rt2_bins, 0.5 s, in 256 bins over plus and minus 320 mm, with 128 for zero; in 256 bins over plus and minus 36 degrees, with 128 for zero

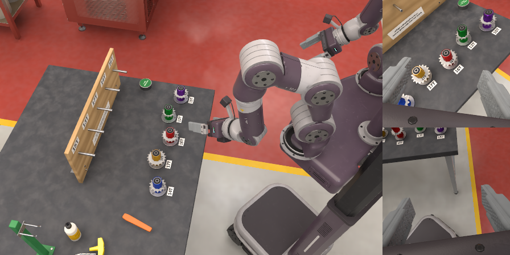R 311 -143 295, 49 52 -70, 72 -69 -2, 94. L 331 334 249, 79 9 -61, -17 -92 -36, 94. Base. Camera -171 842 1252, 43 -38 -82, -64 -77 3

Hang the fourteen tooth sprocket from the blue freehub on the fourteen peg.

0 128 128 128 128 128 128 0 123 154 126 165 167 184 0 128 128 128
